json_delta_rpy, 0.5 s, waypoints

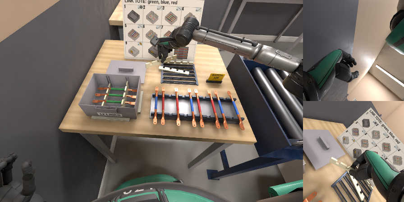R 624 -154 104, 11 3 -99, 97 21 11, 0, tips 15 38 124, 17 54 126, 7 43 64, -10 41 58, -21 38 54. L 205 244 193, 65 -45 61, -16 -87 -46, 21, tips 15 -29 124, 21 -64 126, 4 -65 125, -12 -65 122, -28 -67 110. Base. Head -10 49. Camera 113 -13 482, 58 -11 -81, -17 -99 1

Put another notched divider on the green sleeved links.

{"right": {"position": {"x": -68.4, "y": 154.5, "z": 30.4}, "rotation": {"roll": -1.1, "pitch": -2.6, "yaw": 34.2}, "thumb": {"thumb_x": 1.1, "thumb_y": 10.1, "thumb_z": -3.4}, "index": {"index_x": 1.4, "index_y": -9.7, "index_z": -3.4}, "middle": {"middle_x": -0.1, "middle_y": -0.1, "middle_z": 0.2}, "ring": {"ring_x": -0.2, "ring_y": 0.2, "ring_z": -0.6}, "little": {"little_x": 0.4, "little_y": 0.5, "little_z": -0.3}}, "left": {"position": {"x": 0.2, "y": 0.3, "z": 0.0}, "thumb": {"thumb_x": 0.1, "thumb_y": 0.0, "thumb_z": 0.0}, "little": {"little_x": 0.0, "little_y": 0.1, "little_z": 0.0}}}
